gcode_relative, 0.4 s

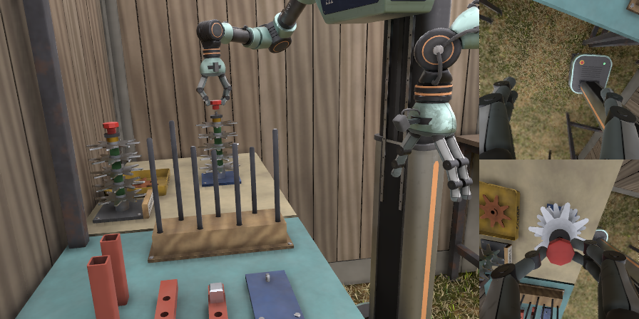R 372 -404 291, 0 0 -100, -100 -1 0, 34, tips 0 -26 145, 12 25 146, -12 26 146. L 203 362 188, 0 0 -100, 0 -100 0, 126, tips 0 75 145, 12 -74 147, -12 -74 147. Base. Camera 755 866 422, -33 -91 -25, -93 36 -5

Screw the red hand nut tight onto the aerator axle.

T1 G91 G1 X0.8 Y-0.7 Z-2.7 A0.0 B0.0 C0.0 S19.6
T2 G91 G1 X0.0 Y0.3 Z-0.1
